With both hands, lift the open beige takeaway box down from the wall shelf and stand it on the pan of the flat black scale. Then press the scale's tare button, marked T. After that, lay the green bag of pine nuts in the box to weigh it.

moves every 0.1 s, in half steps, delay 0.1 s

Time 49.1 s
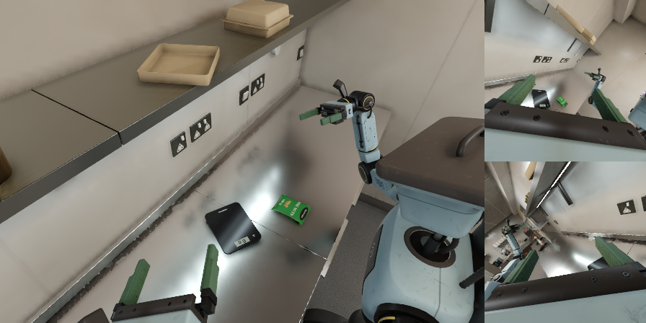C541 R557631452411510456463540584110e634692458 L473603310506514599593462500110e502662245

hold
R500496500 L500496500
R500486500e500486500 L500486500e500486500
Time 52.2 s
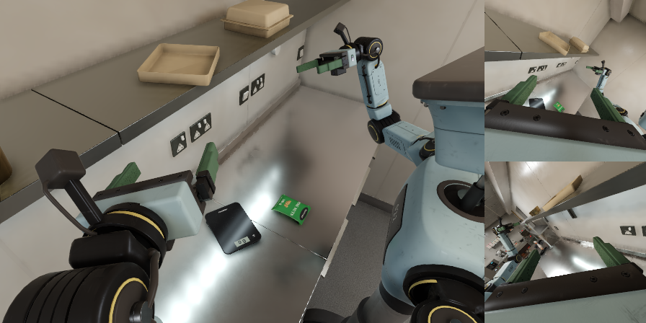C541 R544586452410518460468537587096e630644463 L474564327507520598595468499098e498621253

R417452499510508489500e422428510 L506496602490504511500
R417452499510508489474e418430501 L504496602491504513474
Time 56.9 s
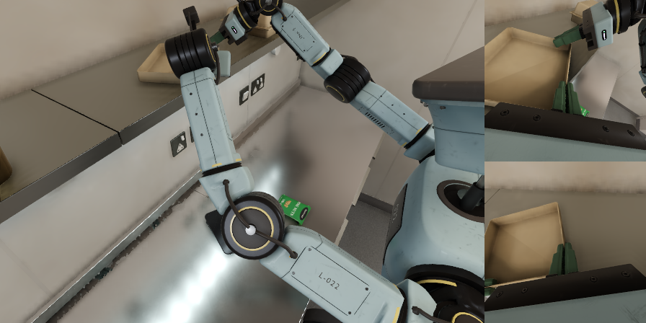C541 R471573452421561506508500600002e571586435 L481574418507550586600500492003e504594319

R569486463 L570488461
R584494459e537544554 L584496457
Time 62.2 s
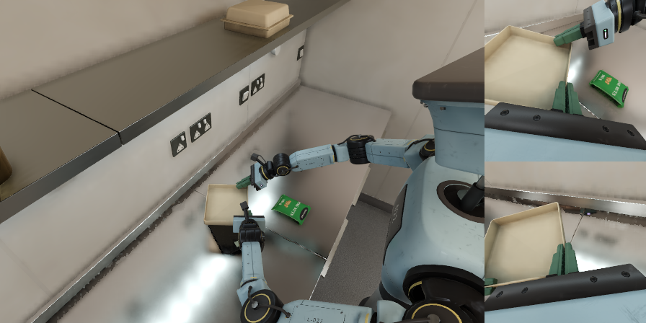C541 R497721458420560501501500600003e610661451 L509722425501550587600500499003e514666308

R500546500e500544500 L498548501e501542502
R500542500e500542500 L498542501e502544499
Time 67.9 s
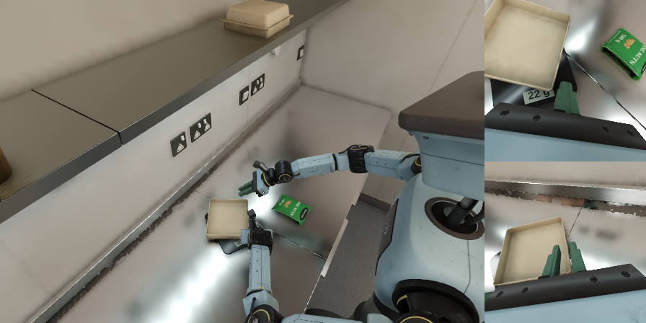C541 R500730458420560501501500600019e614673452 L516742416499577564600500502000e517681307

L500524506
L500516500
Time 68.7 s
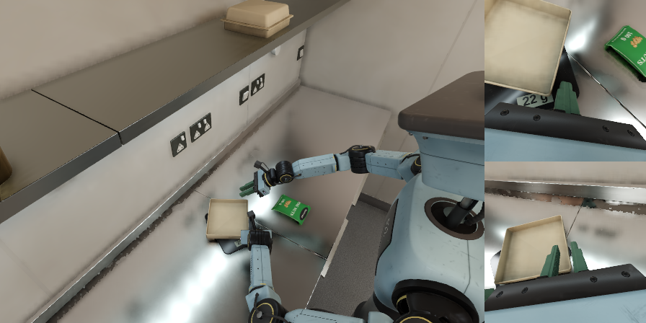C541 R502730458421561502503500600030e616674452 L516746418499577564600500502000e520682311

R582508489494522485540e567508503 L500442494
R594506490495526483528 L500440477498500501500
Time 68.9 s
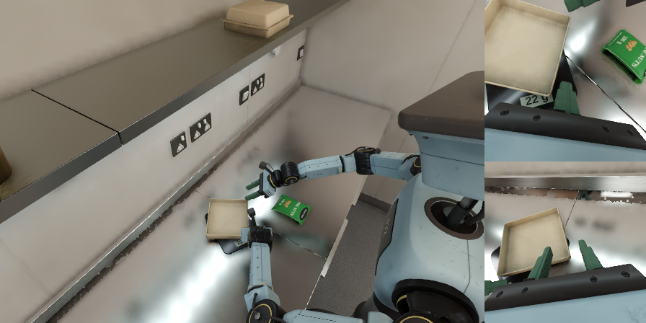C541 R510731457425565506510502599058e621675452 L516741418499577564600500502000e518681310

R596508489495526483533 L501444458496500499500
R596510489495526483500 L501458440494500500500
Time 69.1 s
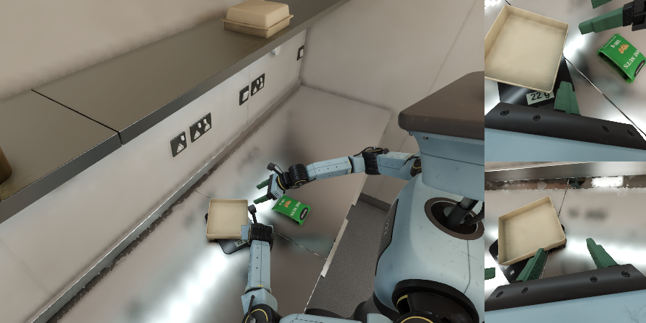C541 R521732456430570512520503598086e630676453 L516735414499577563600500502000e515680306

R598510487495526483517 L500472430492500500500
R600510486494526483500 L499478426492502500500
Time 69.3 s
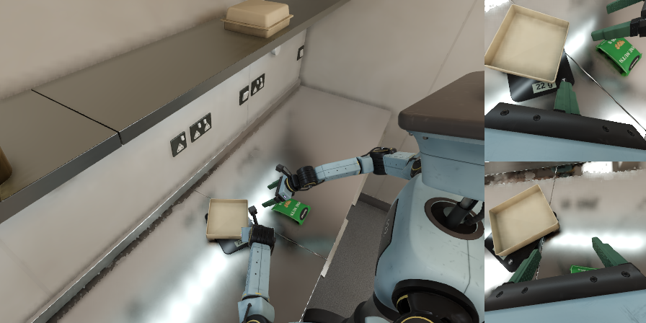C541 R531733454436575518530502595105e637676452 L516730407498579561600500502000e512678300

R600510488493526481500e553476505 L500478428491502498500e475480443
R596510487495526481500e545472507 L501478432491500498500e478478448
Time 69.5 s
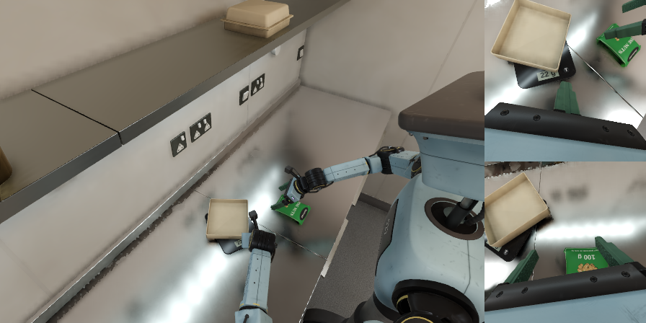C541 R543734453443579522539503592110e644674452 L516728399499581559600500502000e509677293

R590510487495524483500 L501482440492500500500
R570508490496518486500 L500488454
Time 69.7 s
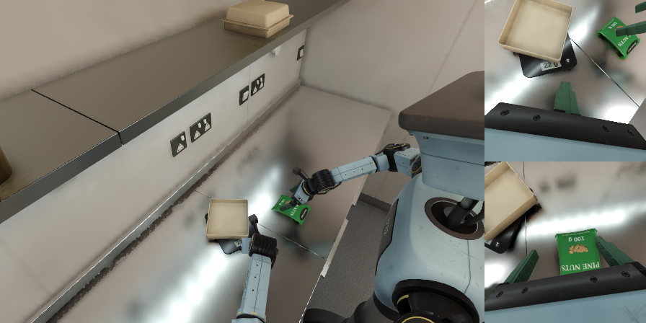C541 R553735451451584526548501588110e649671453 L516725391499583556600500502000e507675287

R544504495496512493500 L501492473496500499500
R520502497497506497500 L501498489
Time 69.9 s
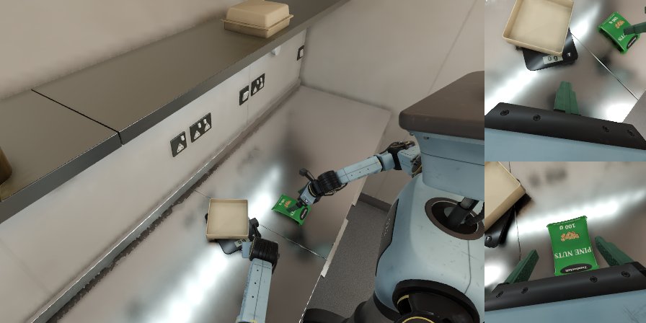C541 R560735450457586527553500584110e653669453 L516724387499583555600500502000e506674283

L499500498
R500502500
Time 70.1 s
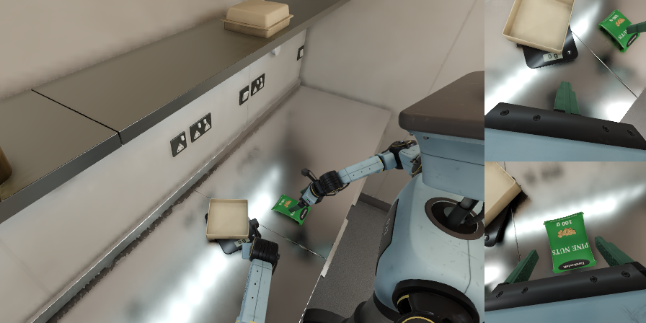C541 R562735450458586527555500583110e654668454 L516724386499584554600500502000e506673282

hold
hold
hold
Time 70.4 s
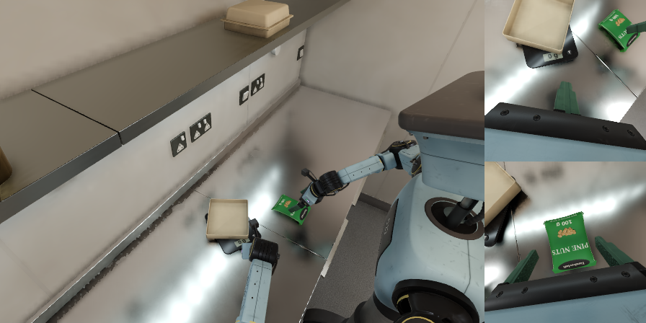C541 R562736450458587527555500584110e654668454 L516724386499584554600500502000e506673282

hold
hold
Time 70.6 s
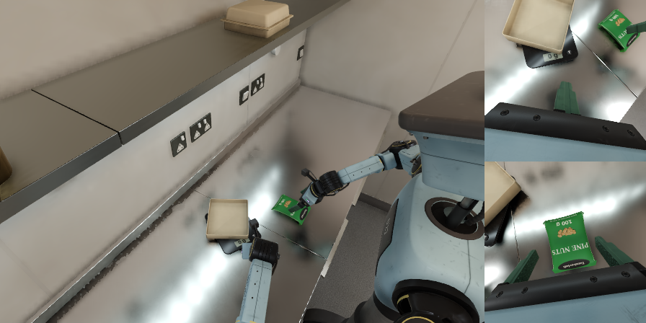C541 R562736450458587527555500584110e654668454 L516724386499584554600500502000e506673282

hold
R497510503
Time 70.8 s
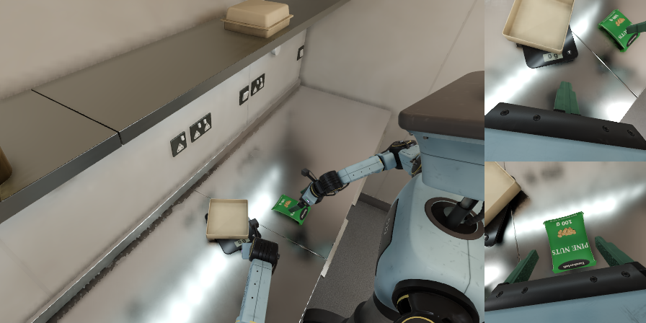C541 R562736450458587527555500584110e654668454 L516724386499584554600500502000e506673282

R492522508500498500500
R489536513
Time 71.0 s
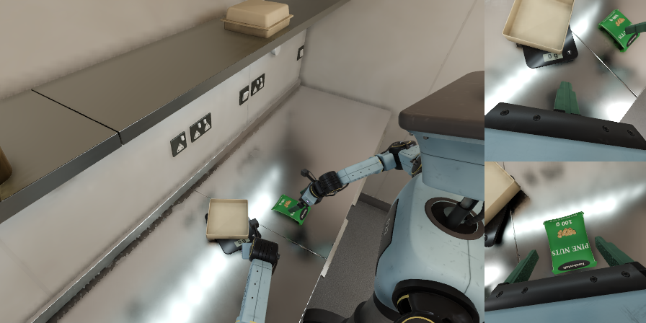C541 R561737450458587527555500584110e654668453 L516724386499584554600500502000e506673282

R488546518
R491546513500498500500
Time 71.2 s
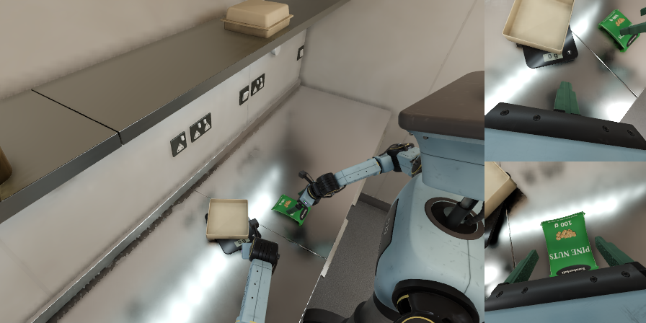C541 R560742452458587527554500584110e653670452 L516724386499584554600500502000e506673282

R494540508
R495530503
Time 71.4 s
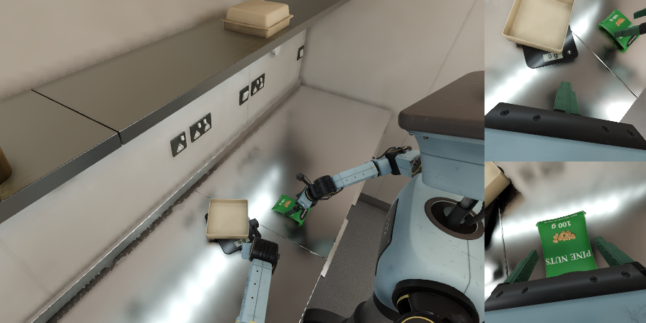C541 R559746454457587526553500585110e652673451 L516724386499584554600500502000e506673282

R496520501
R498510501
